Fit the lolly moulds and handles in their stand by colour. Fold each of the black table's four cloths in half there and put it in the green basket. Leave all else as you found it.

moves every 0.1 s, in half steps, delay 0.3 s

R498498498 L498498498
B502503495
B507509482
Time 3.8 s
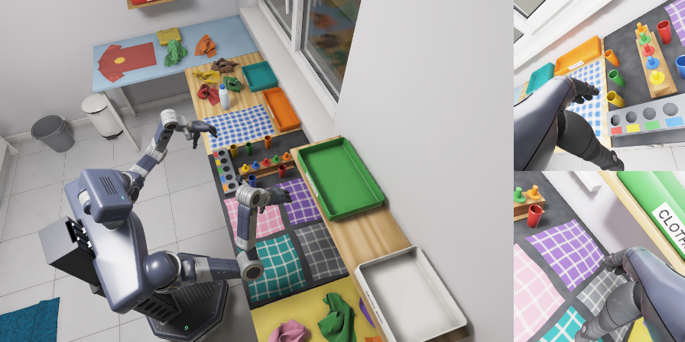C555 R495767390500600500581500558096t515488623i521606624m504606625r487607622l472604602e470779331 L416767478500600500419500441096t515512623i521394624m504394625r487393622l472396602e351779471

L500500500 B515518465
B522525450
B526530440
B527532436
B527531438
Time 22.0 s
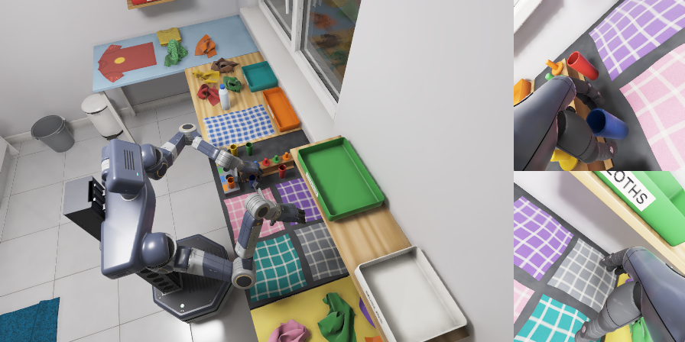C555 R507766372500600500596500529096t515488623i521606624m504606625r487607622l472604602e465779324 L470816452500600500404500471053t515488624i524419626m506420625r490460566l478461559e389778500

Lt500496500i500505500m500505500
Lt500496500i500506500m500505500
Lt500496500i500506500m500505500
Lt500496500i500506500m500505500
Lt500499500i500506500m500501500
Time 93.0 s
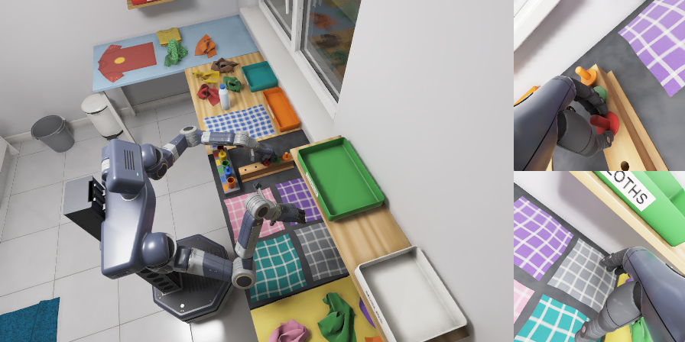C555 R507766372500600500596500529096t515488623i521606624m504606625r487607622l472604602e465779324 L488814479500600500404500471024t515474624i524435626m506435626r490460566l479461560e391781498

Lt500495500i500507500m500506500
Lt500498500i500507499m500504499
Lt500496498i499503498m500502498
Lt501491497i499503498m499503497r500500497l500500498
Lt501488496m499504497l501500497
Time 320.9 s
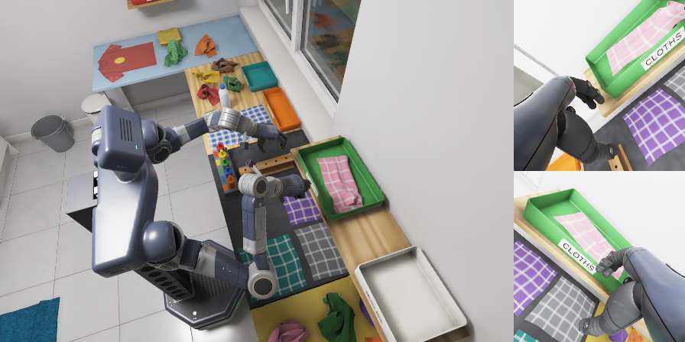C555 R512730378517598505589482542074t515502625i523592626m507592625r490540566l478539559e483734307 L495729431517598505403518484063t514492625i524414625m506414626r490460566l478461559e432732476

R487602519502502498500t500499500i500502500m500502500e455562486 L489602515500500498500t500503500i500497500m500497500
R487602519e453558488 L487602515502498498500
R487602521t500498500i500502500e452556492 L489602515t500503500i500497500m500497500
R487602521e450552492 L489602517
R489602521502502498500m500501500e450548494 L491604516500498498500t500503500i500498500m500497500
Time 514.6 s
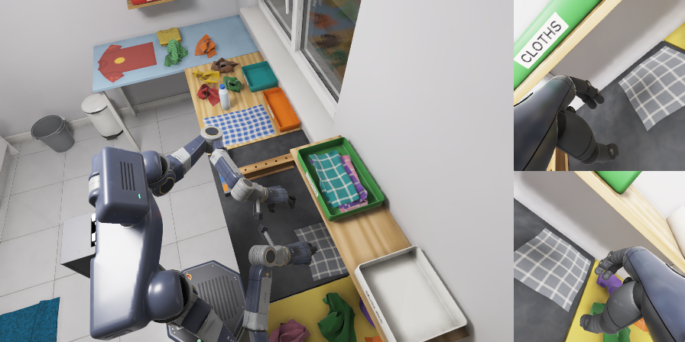C555 R519774336516599504594484531063t515508625i524586625m507586626r490540566l478539559e478746250 L504774386515599505404516479063t515492624i524414625m507414625r490460566l478461559e432731448

R533590486e480522501 L533588488500500502500e515536469
R548580496500502504500e501514514 L548580498498500504500e520524469
R560570503498500506500e519506525 L560570505498500504500e524516469
R569556513498500506500e536496538 L569556515498500504500e528506469
R573546518498500506500e546490546 L573546518496498506500e534498466
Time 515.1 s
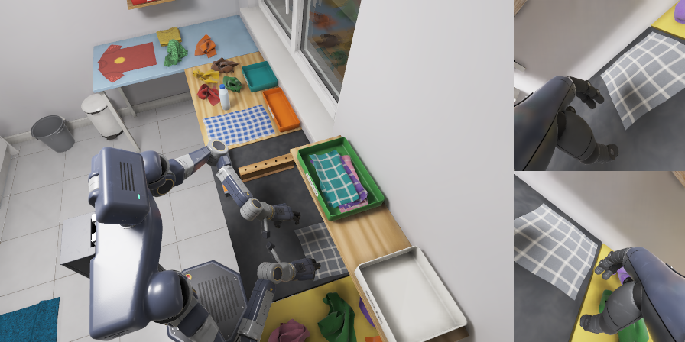C555 R525800330514599504595485529064t515508625i524587625m507587626r490540566l478539559e467755245 L511800381514599505403515479064t515493624i524414625m506413625r490460566l478461559e435743440

R575536522498500506500e551484554 L577536522496498508500
R577532524498502506500e553480561 L579530526496500506500
R579530526498502508500 L581528528496500506500
R577528528498500506500 L579528526496500506500
R567528525498500504500 L571526523496500504500
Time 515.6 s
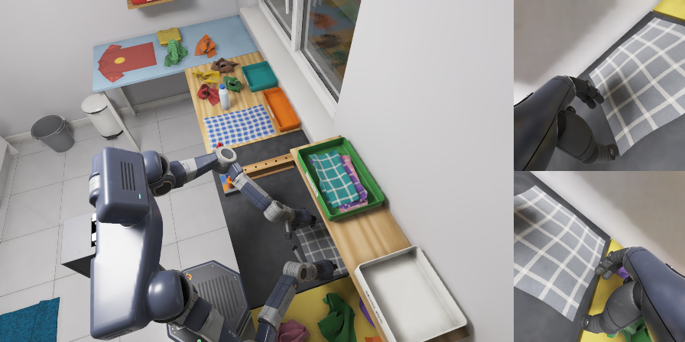C555 R545815334507600502595492529064t515508625i524587625m507587626r490540566l478539559e476753255 L530815385507600503403507478064t515493624i524414625m506413625r490460566l478461559e444744431

R557526519500500504500 L559526517498500502500
R541522516 L543522512
R529518513 L528516509
R512508507500500498500 L514508505
R502498504
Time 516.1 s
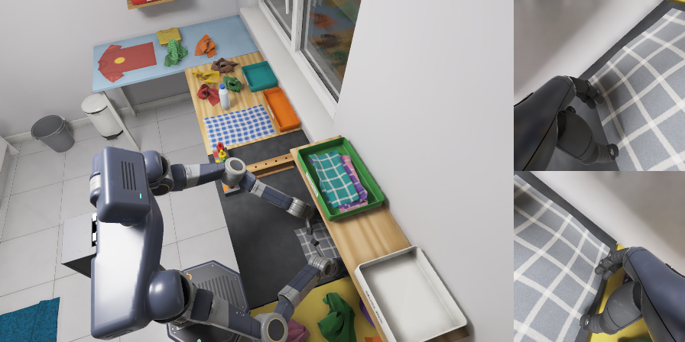C555 R563824339501600500596499529064t515508625i524587625m507587626r490540566l478539559e487749273 L549825391501600501402501478064t515493624i524414625m506413625r490460566l478461559e454744415

R498496502
hold
hold
hold
R496498502 L496496500
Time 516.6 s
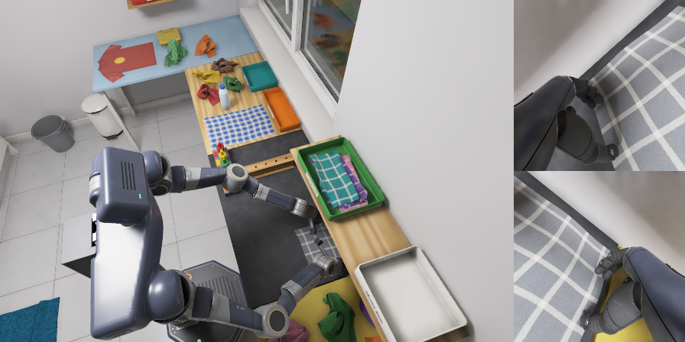C555 R566826340501600500596499529064t515508625i524587625m507587626r490540566l478539559e488749279 L552827392502600501402502478064t515493624i524414625m506413625r490460566l478461559e456744408

L496496502
R496498502
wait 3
R498504500 L496504500
R498512500 L494510500
R496514500 L494514500
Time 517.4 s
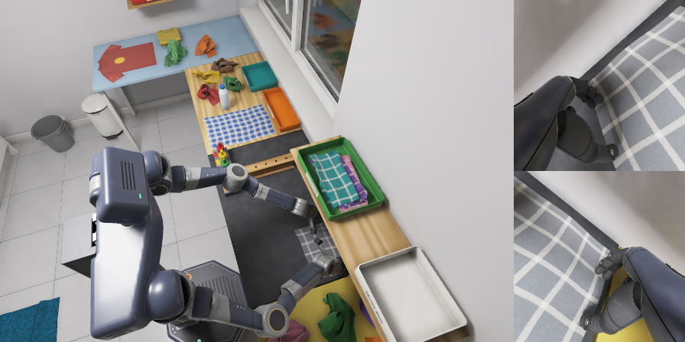C555 R566826341501600500596499529064t515508625i524587625m507587626r490540566l478539559e488749279 L552826392502600501402502478064t515493624i524414625m506413625r490460566l478461559e456744408

R496514500 L496512498500500500500
R496514500 L496512498
R496512498 L496512500
L494506500
hold
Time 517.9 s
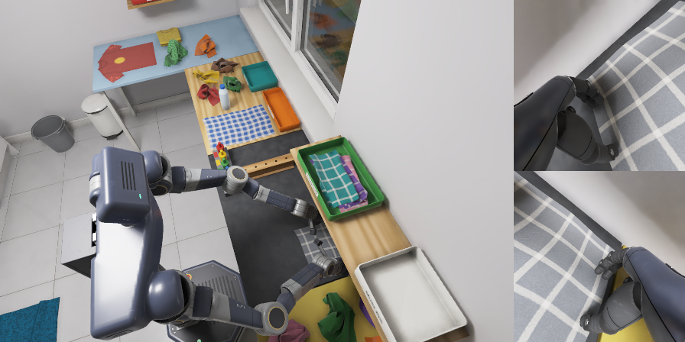C555 R566830341501600500596499529064t515508625i524587625m507587626r490540566l478539559e487750282 L552830392502600500402502478064t515493624i524414625m506413625r490460566l478461559e456746405

R498504500t500499500
Rt500499499
hold
hold
R496498498 L496496500
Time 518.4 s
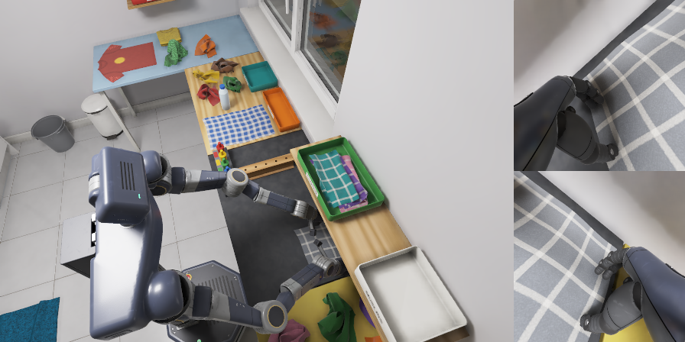C555 R566831341501600500596499529064t515507625i524587625m507587626r490540566l478539559e487750282 L552831392502600500402502478064t515492624i524414625m506413625r490460566l478461559e456746404

R496494498 L496492500
R496490500m499500500 L496488500
R496488500 L496486500
R496490500t500500501e506492502
hold
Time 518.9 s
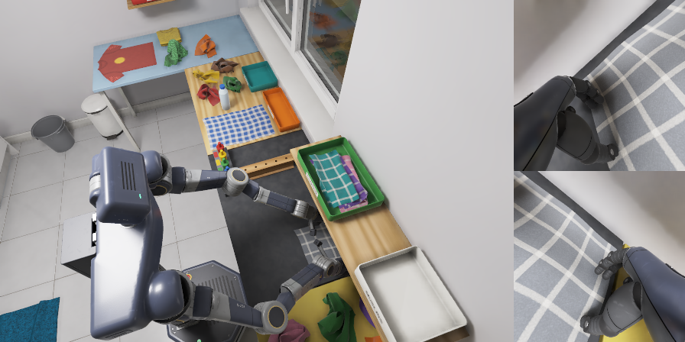C555 R566830341501600500596499529065t515507624i524587625m506587626r490540566l478539559e487750281 L552830392502600501402502478064t515493624i524414625m506413625r490460566l478461559e456746405

Rm501500500
hold
hold
R496496500 L496496500
Re504508498 Le502502510
Re506516492 Le503510520
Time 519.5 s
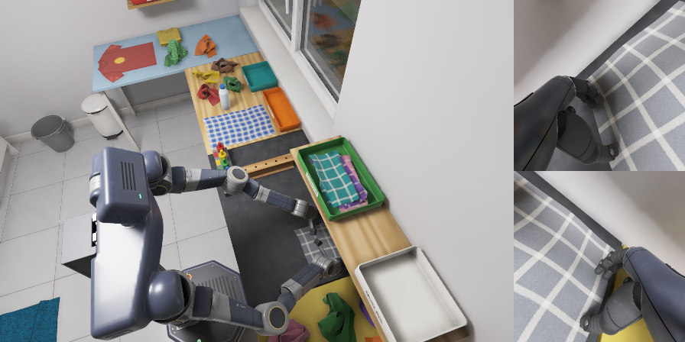C555 R566829341501600500596499529065t515507625i524587625m507586625r490540566l478539559e488749281 L552829392502600500402502478064t515493624i524414625m506413625r490460566l478461559e456746406

R498496500e506520490 L494496500e501518522
Re506522490 Le499520520
Re506524490 Le501522518
R496498500e506522492 Le503520516
Re506518494 L498498500e503518512
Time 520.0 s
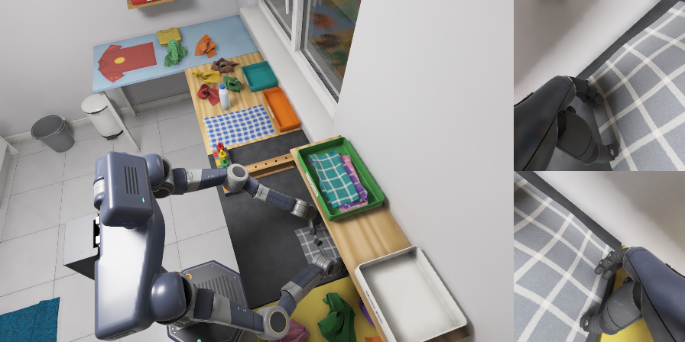C555 R566829341502600500596498529065t515507625i524587625m507586625r490540566l478539559e489753278 L552829392502600501402502478064t515493624i524414625m506413625r490460566l478461559e456749411

R496500500e506514496 Le502516506
R498500500e502510500 L496500500
L496498500
hold
hold
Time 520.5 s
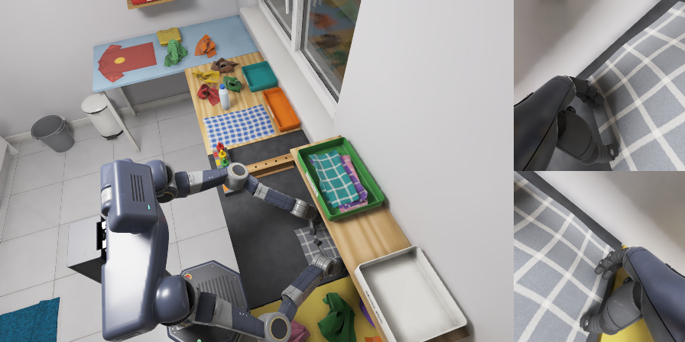C555 R566829341502600500596498529065t515507625i524587625m507586625r490540566l478539559e490758275 L552829392502600501402502478064t515493624i524414625m506413625r490460566l478461559e456753415

hold
R496504500 L496506500
R496508500 L496510500
R498508500 L496510498
R498506500 L498508500
hold
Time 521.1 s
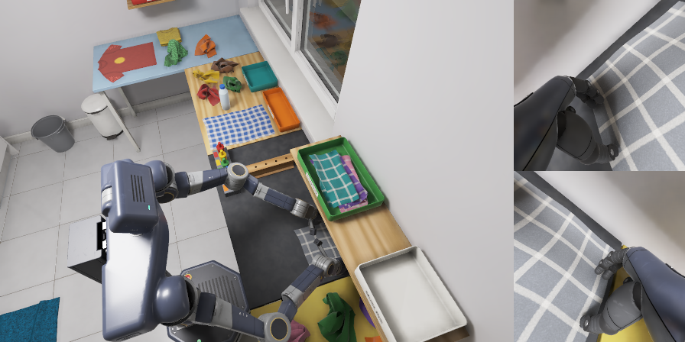C555 R566830341501600500596499529065t515507625i524587625m507586625r490540566l478539559e490758275 L552829392502600500402502478064t515493624i524414625m506413625r490460566l478461559e456753415

Rt500504500i500497500m500497500 L496504500
R498504500t500510500i499494500m500494499r500500497l501500498 Lt500499500
Rt501515499i499492500m500492499
Rt501516499i499493500m500492499r500500497l501501497
R502504500t501517498i500493499m500493499r500500497 L500504502t501491500i500505500m500504500r500500499
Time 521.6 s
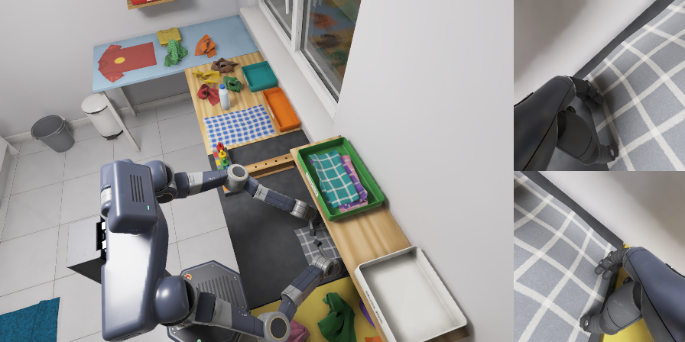C555 R566831341501600500596499529064t515507625i524586625m507586625r490540566l478539559e489759276 L552831392502600500402502478065t515493624i524414625m506413625r490460566l478461559e456754414

R504504502t500499500i501503500m500503501r500500502l500500502 L502504502t501483499i499509500m500508499r500500497l501499498
R506502502r500500502l500500502 L504504502t502476497i499512499m500511498
R506502502t500497501i500503501m500504501r500501503 L506504504t502475497i499510499m500510498r500500497l501499497
R504504502r500500502l500500502 Lt502477496i500509499m500510499r500500497
R502504502t500503500i500497500m500497500 L504502504t501488499i500507500l500500498
